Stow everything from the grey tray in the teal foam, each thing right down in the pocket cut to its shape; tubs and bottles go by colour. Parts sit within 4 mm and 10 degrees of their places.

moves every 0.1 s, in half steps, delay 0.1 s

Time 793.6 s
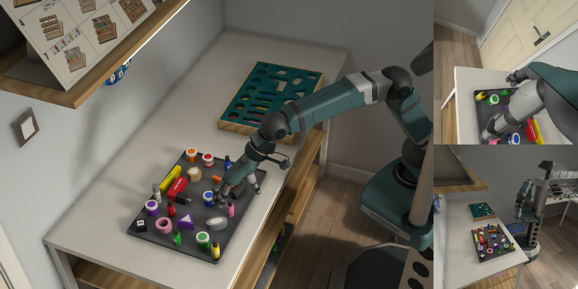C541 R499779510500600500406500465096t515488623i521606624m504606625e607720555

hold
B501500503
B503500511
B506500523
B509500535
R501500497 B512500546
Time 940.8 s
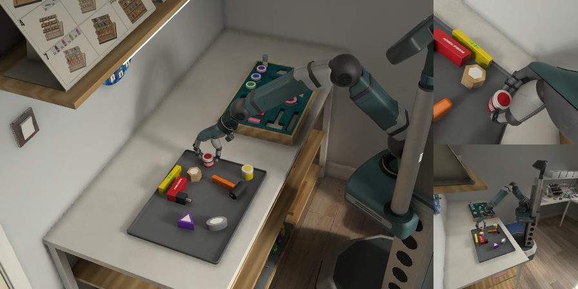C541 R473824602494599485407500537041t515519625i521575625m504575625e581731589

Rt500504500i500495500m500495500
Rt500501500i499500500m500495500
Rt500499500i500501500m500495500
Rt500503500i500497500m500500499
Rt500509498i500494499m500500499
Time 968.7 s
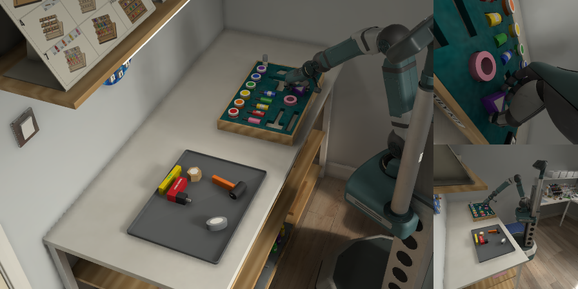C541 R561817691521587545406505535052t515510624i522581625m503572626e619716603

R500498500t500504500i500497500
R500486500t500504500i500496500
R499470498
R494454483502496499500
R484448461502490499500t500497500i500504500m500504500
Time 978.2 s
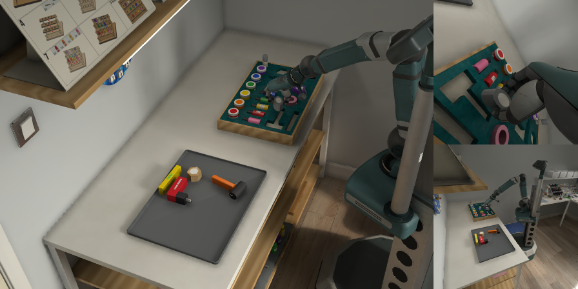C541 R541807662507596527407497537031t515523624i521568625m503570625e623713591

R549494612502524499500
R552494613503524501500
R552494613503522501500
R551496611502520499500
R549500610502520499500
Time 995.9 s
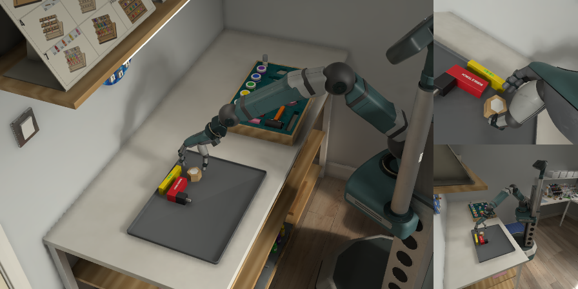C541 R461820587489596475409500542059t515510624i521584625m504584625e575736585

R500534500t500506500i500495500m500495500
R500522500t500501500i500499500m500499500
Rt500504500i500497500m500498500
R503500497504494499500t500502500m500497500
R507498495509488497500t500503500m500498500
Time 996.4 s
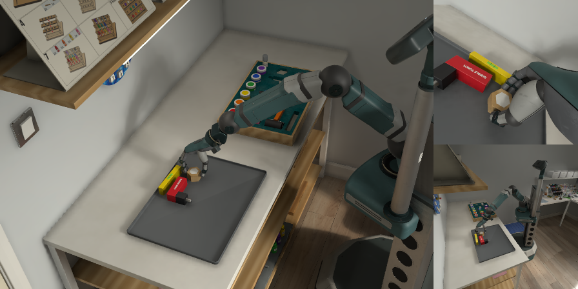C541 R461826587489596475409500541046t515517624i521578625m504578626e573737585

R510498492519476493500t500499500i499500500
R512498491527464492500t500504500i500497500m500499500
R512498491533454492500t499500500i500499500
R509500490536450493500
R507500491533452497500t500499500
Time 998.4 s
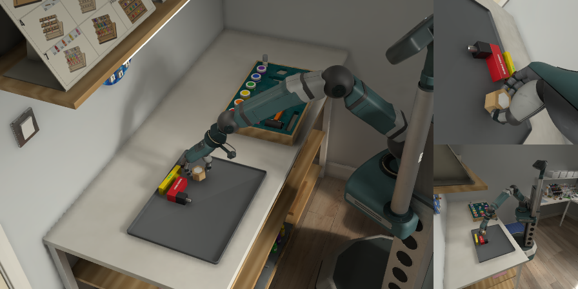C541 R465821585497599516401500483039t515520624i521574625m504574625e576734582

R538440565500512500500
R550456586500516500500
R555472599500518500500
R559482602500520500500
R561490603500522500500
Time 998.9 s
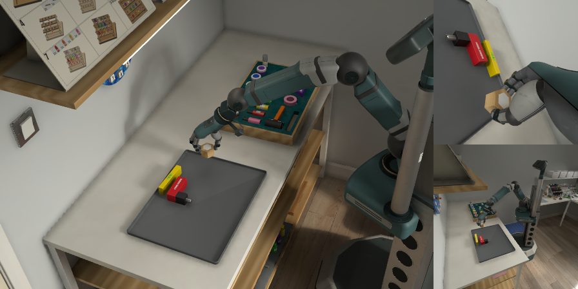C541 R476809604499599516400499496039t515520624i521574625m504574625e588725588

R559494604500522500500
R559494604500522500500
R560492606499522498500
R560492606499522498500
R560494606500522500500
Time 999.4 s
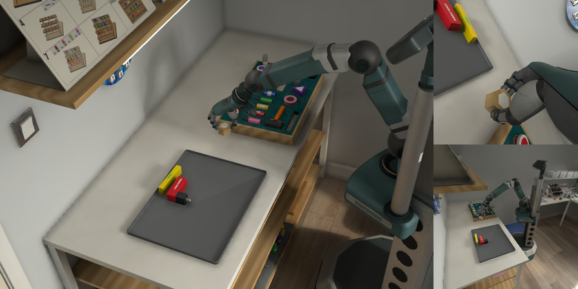C541 R491807630502599515401499516039t515520624i521574625m504574625e597721594

R560494606500524500500
R562492607500524500500
R562492605500524500500
R562494605500522500500
R562494605500522500500
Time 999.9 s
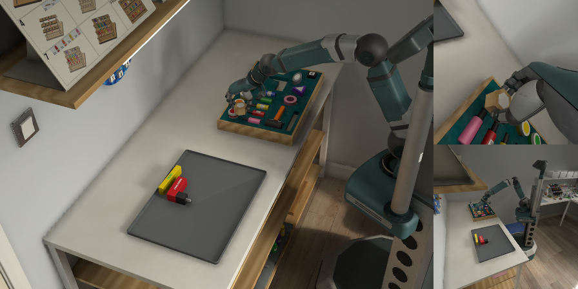C541 R506806656504599513407499536039t515520624i521574625m504574625e603720600

R562494605500522500500t500510499i499493499
R562492605500524500500
R562494605500524500500
R562494605500522500500
R562494605500522500500
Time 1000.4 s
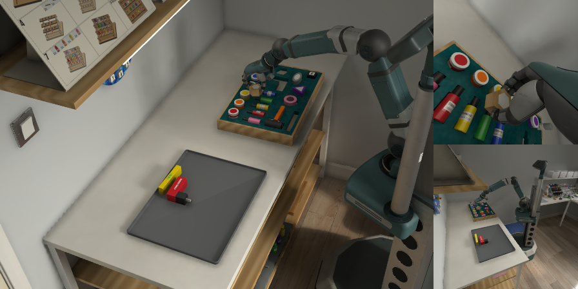C541 R520804680506599512415499553039t515520625i521574625m504574625e605721606

R562492605500522500500
R564492605500520500500
R564494605502520499500
R563496603503520501500
R560502600501518502500
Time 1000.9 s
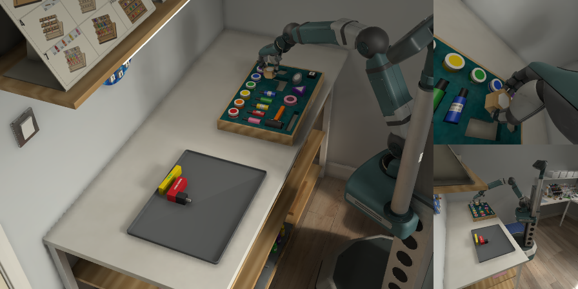C541 R537803708509599510428500569039t515520625i521574625m504574625e607726619

R558510594500518500500
R548530580500514500500
R540546562502510499500
R524550536502506499500
R510540516
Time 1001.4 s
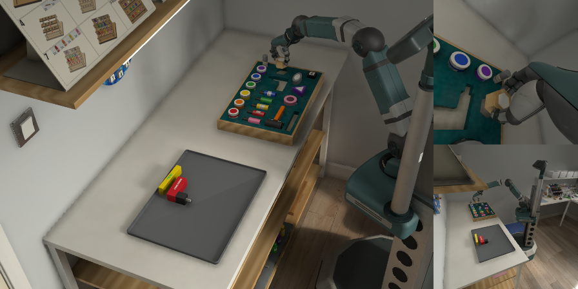C541 R549809728510599508437500578039t515520625i521574625m504574625e607734630

R503522503
R502508499
hold
R500500500
hold
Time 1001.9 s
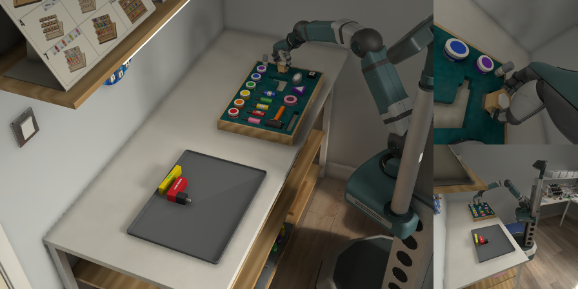C541 R550814729510599509438499578039t515520625i521574625m504574625e606734631

hold
hold
R501500497
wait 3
R498502501
R494504502499502503500
R494506502
R498508501
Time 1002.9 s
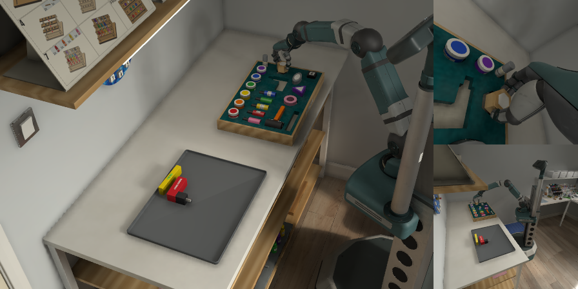C541 R549814729509599508438499579039t515520625i521574625m504574625e606735631

R500508500
R500510500
R500512500t499510498i500493499
R500510500
R500510500
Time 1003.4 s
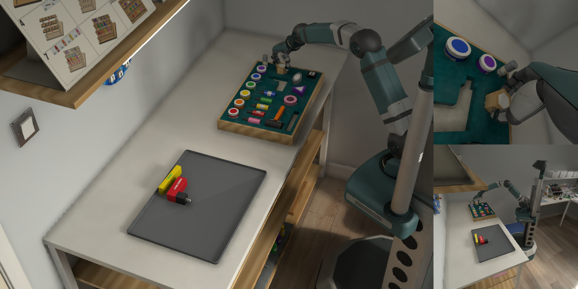C541 R549817729509599508438499579039t514520624i521574625m504574625e606735632

R500510500
R500508500t501505499i500497499m500498499
R500502500t501500500i500501500m500499500
R500498500t500498500i500502500m500502500
Rt500496500i500504500m500505500
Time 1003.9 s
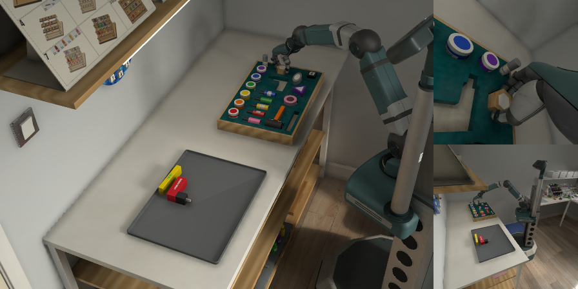C541 R549819729509599508438499579041t514518624i521575625m504574625e605736632

Rt500493500i500507500m500508500
Ri500505500m500506500
Rt501497500m500503500
hold
R500490500
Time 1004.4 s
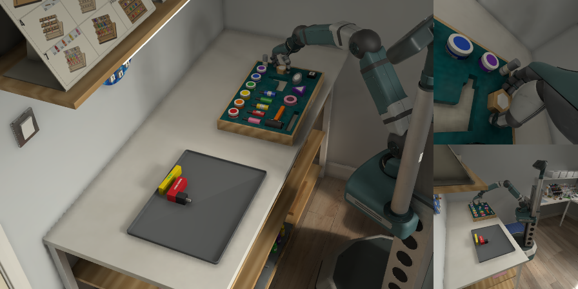C541 R549818729509599508438499579054t515512624i521581625m504582625e605736632

R499474498
R492460484502496499500t501504500i500498500m500499500
R479454459503488497500t501508500i500496500m500498500
R463462433505482496500t500503500i500499500m500499500
R451476412505476496500t500505500i500496500m500497500
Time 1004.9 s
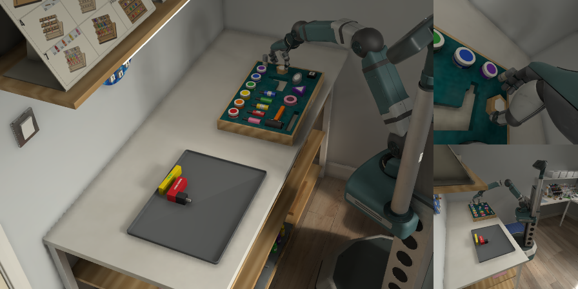C541 R545810722509599511433498574047t515517624i521578625m504580625e606730626

R445492401505474496500t500498500i500501500m500498500
R441498396507472495500
R440500394508472497500t500497500i500501500
R440500394508470497500
R440500394507470495500
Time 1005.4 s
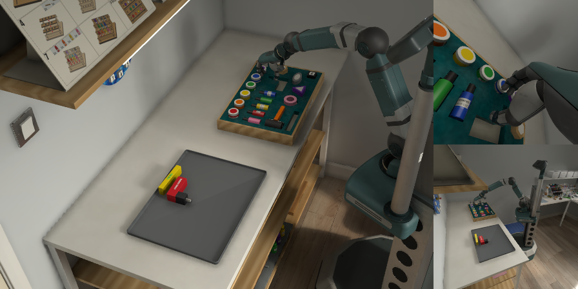C541 R530809696509598520416496555048t515516624i521578625m504578625e606723612

R440500394505470496500
R439498392506470498500
R439500392508470499500
R439500392508468499500
R439500392508468497500
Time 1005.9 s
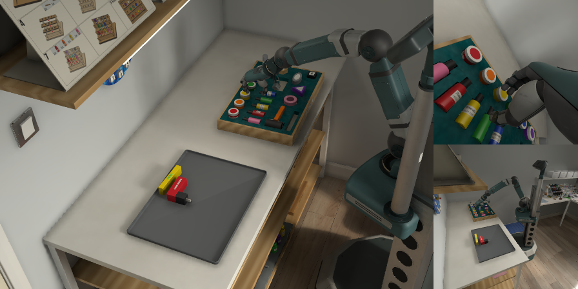C541 R516808670504596529405495530048t515515624i521578625m504578625e605720602

R440498394508468497500
R442500393506470500500
R441500392506470500500
R441500392508468499500
R442500393509468501500
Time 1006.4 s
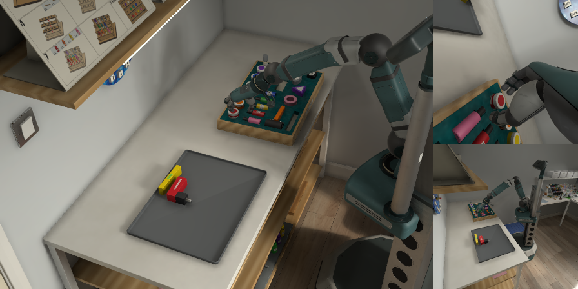C541 R502808646497594535400496504048t515515624i521578625m504578625e603719596

R442500393509468501500
R444500393509470501500
R444500393507470502500
R444500393507470502500
R441500392509470501500
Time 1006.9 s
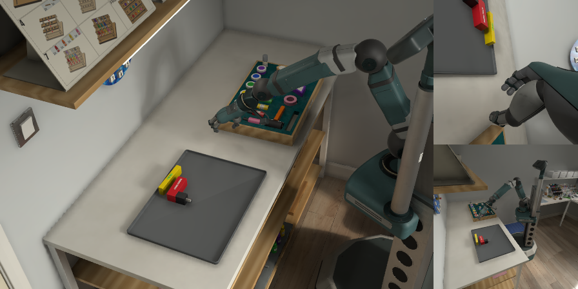C541 R487808620486590540403496476048t515515624i521578625m504578625e599720590

R444500393510470503500
R444500393508472504500
R444500393508472504500
R444502393508472504500
R446500392508474504500
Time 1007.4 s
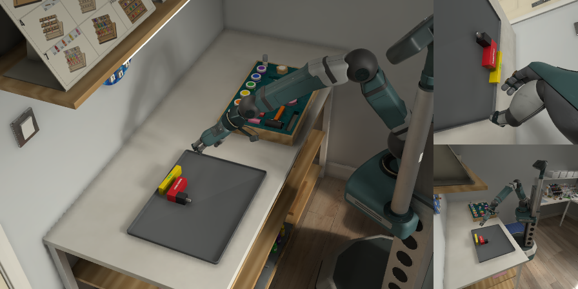C541 R471808591473586543414497450048t515515624i521578625m504578625e589725582

R446500394508474504500
R445502395508474505500
R446506398508476505500
R451516405506478504500
R460532419506482504500
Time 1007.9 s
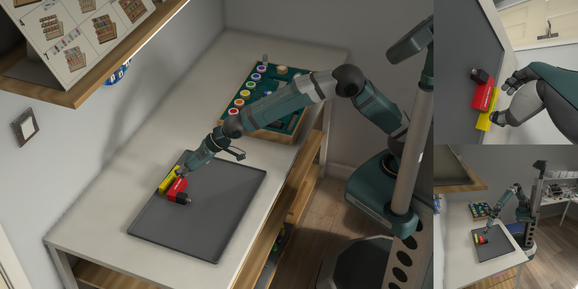C541 R456809566461582542426499432048t515515624i521578625m504578625e578733574

R473542444503488503500
R487542471501494504500
R497530491501498502500
R501514497
R501504497
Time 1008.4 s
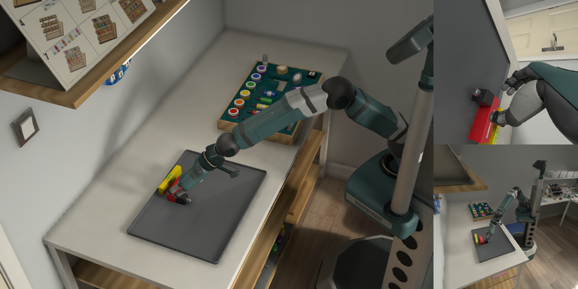C541 R453818558457581541431500428048t515515624i521578625m504578625e573738571

hold
R500500500
R502506499
R504514499
R504524499
R502532499
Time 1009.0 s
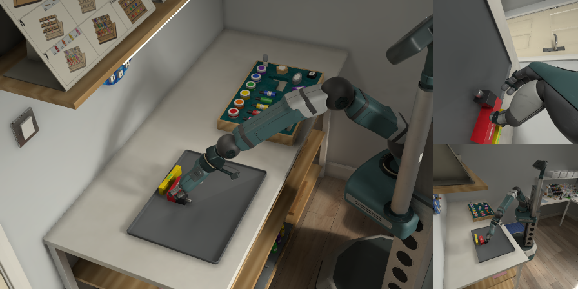C541 R453820558457581541431499428048t515515624i521578625m504578625e573739571

R502534499t500512500i500488500m500488500
R501528497500500500500
R502518499t500502500i500498500m500499500
R500508500t500503499i500500499m500501499
R498502501497502497500t501505498i500499499m500500499
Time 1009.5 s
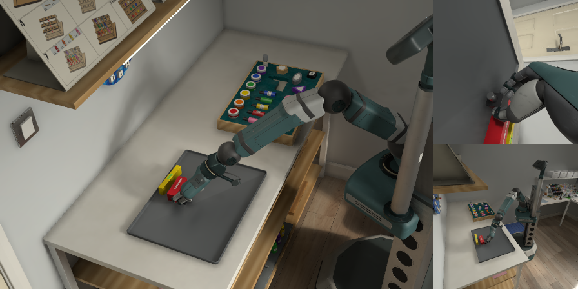C541 R453826557457581540431499428030t515524625i521569625m504570626e571741570

R498498501493508492500t501510498i500493499m500495499
R496496501484516487500t501509498m500495499
R494494502478524480500t500507499i500495499m500495499
R495494504473534478500
R493496505466540476500m500495499
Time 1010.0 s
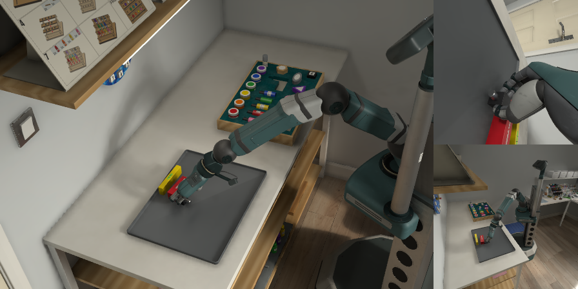C541 R453826557472589535422500438025t516528623i521566624m504570625e568744571

R494496506465546479500t500507498
R494498506463550481500t500508498
R496498506463552486500
R498500505462552490500
R498498507462552495500
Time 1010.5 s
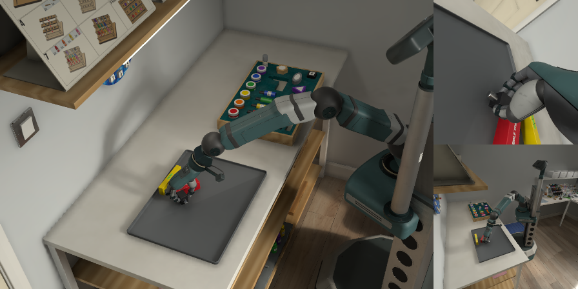C541 R452826558496599513404500472023t516528623i521565624m504569625e565748572

R499498509463552497500
R501500508462552501500
R503502508461552504500
R505500507460550508500
R505500507460548513500
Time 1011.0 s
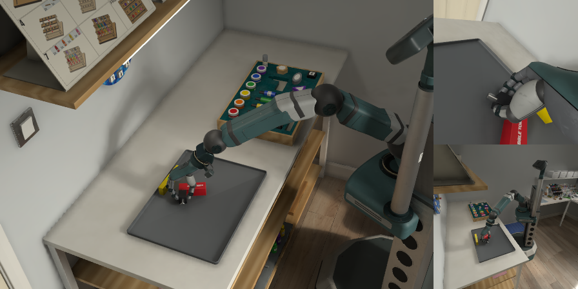C541 R452826558494597477403500523023t515529623i521566624m504568625e567744574

R505502507457546518500
R506504506456544520500
R508504505459538521500
R506504506466530523500
R506504504471522521500
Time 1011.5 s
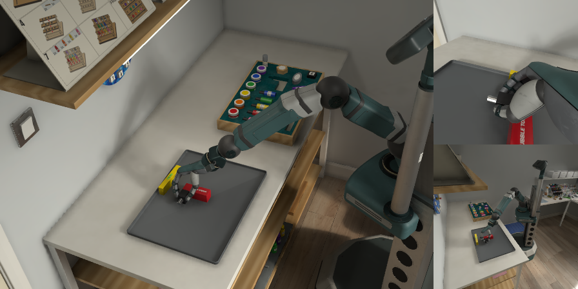C541 R453826559465580451418500557023t515529623i521566624m504568625e571740576

R505504502476516517500
R504502501485510512500t500503500i500498500m500499500
Rt501500500i500499500m500500501
Rt500498500i500502500m500502500
R500500500500500500500t500496500i500504500m500504500
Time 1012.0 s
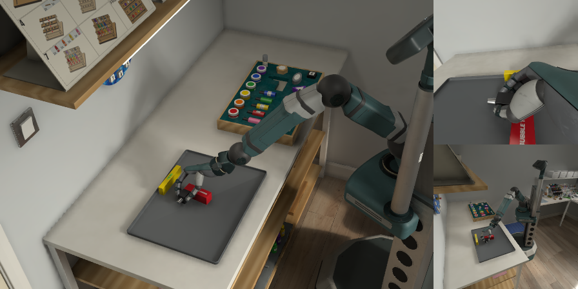C541 R453826559452568444424500565024t515528624i521566625m504569625e571739576

Rt500493500i500507500m500506499
Rt500493500m500504500
Rm500503500
Rt500497501i500502501
hold
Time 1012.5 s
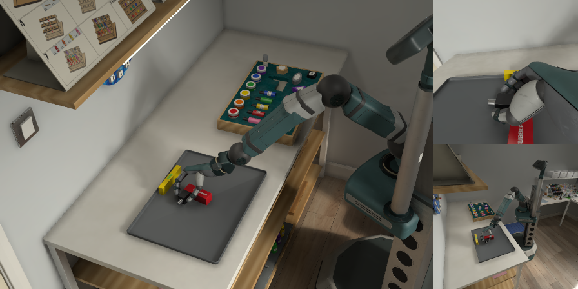C541 R453826559452568444424500565038t515521624i521573625m504574625e571739576

hold
R500484500
R500468500t500495500i500505500m500505501
R502458499506496500500
R504460501517490500500
R506468500530480500500
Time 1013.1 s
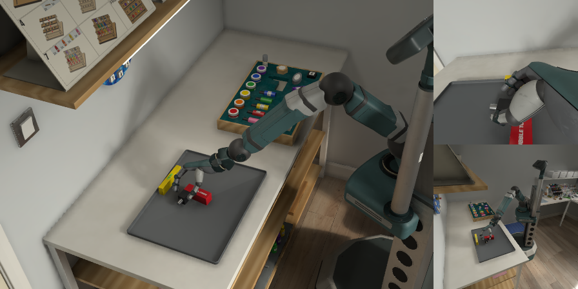C541 R453821559453568445424499564047t515516625i521578626m504578626e573737576

R510480498540474500500
R512488498547468500500
R514492497551464499500
R514492497552462498500
R515492495553462500500
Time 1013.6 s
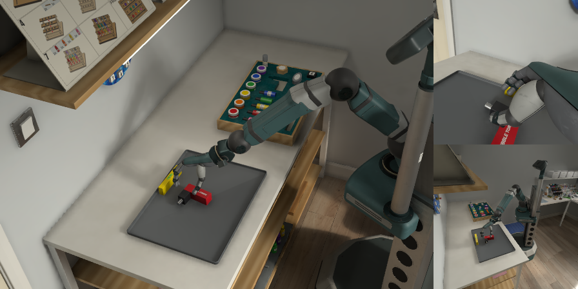C541 R457817559465587465409479536050t515514625i521579626m504580626e578733576

R515492495551462500500
R516494496551460500500
R516494496551460499500
R517494494551460499500
R517494494549460501500
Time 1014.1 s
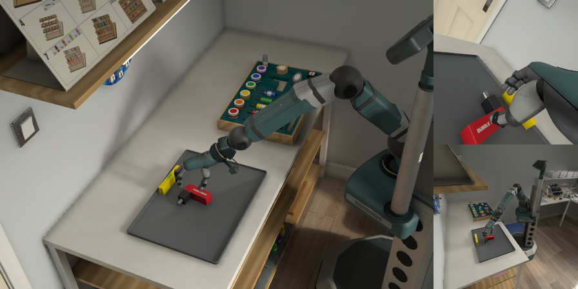C541 R461815560472596498404472491050t515514625i521579626m504580626e580731575

R518496496549460501500
R518496498549458501500
R518496498549458501500
R518496496548460502500
R516500496543462501500
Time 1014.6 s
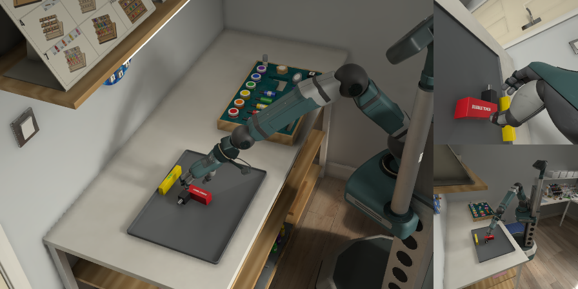C541 R465814560466590528417485447050t515514625i521579626m504580626e583729573

R515506499536468500500
R511514500526476501500
R506524500515486501500
R502530499
R500522500
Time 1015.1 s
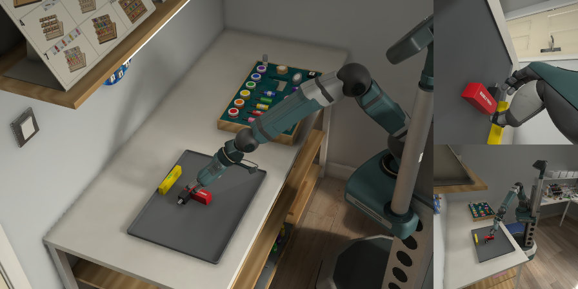C541 R467817560458581541430500428050t515514625i521579626m504580626e583729572

R501510502500500500500
hold
hold
R500514500
R498528501t501507500i500495500m501494500
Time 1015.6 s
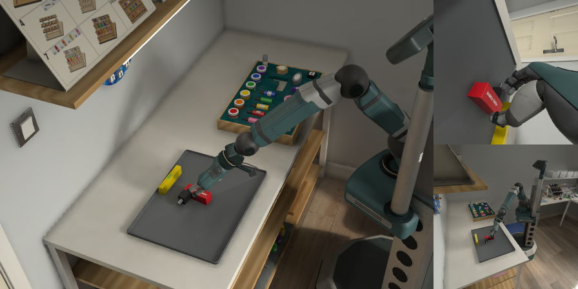C541 R467819560457581541430500428050t515514625i521579626m504580626e582730572

R498536501
R501532502i500494500m500494500
R503520501t500505500i500494500m500494500
R500506500499502498500t500500499i500499500m500499500
R500500500496506495500t500504499i500497499m500498499
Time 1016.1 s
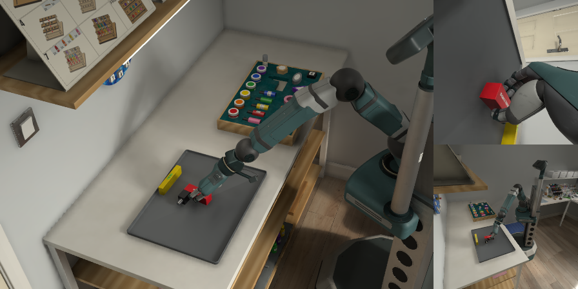C541 R467826561458581541430500428035t515522625i521572626m504572626e579732572

R498498501490510491500t500509499i500494499m500496499
R496494501484518485500t500511498i500492498
R494492502478526480500m500495499
R494494502474530480500t500509498m500494498
R495496504475530484500
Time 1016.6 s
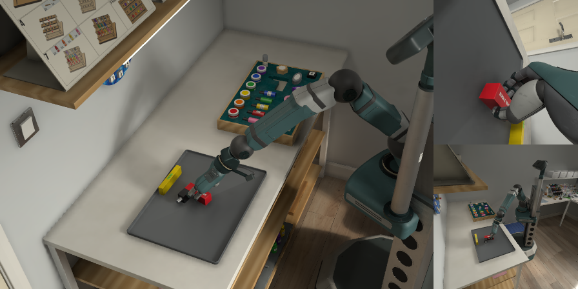C541 R467826561474590535420500439029t515525624i521568625m504571625e577734573

R497496503481524488500m500495499
R498496501486518492500
R498498501492510496500
hold
R500500500
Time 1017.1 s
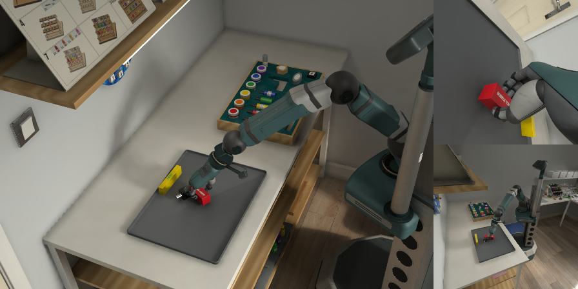C541 R467825561486596526411500454029t515525624i521568624m504570625e576735573

hold
hold
hold
R500484500t501514497i499493499m500494499
R503466501t501517496i499491498m500493498
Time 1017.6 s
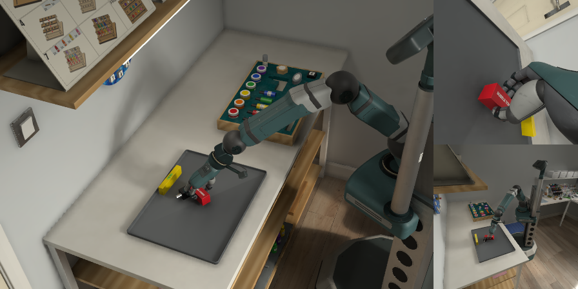C541 R467824561486596526411500454028t516525624i521568625m504570625e577734573

R510448516500502500500i499490498m501492498
R519440534500506500500t501517495i500489497m501491497
R533446562500510500500
R545460584500514500500
R552476596500516500500
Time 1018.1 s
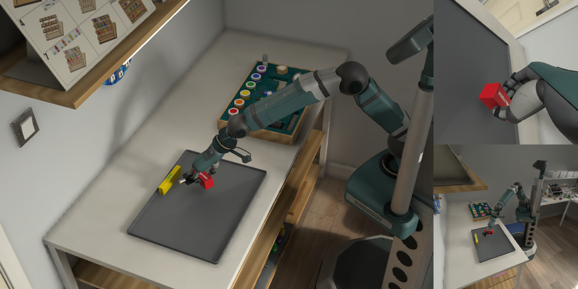C541 R473812572488596526409499459027t516526624i522567625m504570626e586727577

R553486600500518500500
R554492602500518500500
R555492604500518500500
R555492604502520499500
R555492604502520499500
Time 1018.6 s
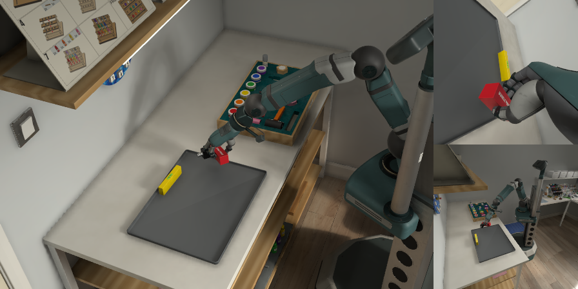C541 R487809597492596528403499475027t516526624i522567625m504570626e597720584

R555490604500520500500
R555490604500522500500
R555492605500522500500
R555492605502522499500
R555492604502522499500
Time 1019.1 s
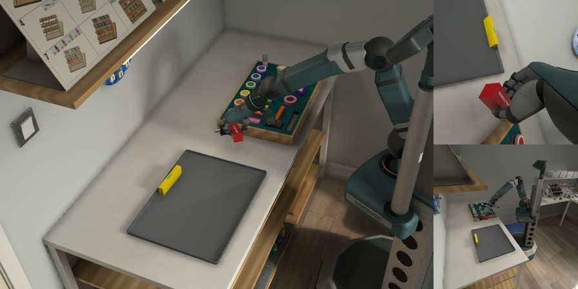C541 R501808622497596529400499494027t516526624i522567625m504570626e606717589

R555490604502522499500
R557492605502524499500
R557492605503524501500
R557492605503524501500
R555492605502524499500
